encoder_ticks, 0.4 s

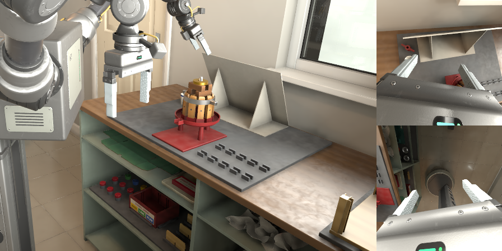R joints 160 52 -113 141 -79 52 -150, 300 -320 328, 0 0 -100, -57 -82 0, 110. L joints 144 51 -131 105 -70 0 -26, 585 459 313, 55 17 -82, 30 -95 0, 102. Torso joints 681. Base. Camera 320 -1095 598, 14 92 -38, 99 -12 8
3870,2637,763,3652,1144,2643,344,110,3688,2634,557,3238,1247,2045,1753,102,681,0,0,2048

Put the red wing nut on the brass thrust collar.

3869,2637,762,3654,1145,2642,345,110,3672,2738,573,2984,1270,2139,1320,102,682,0,0,2048
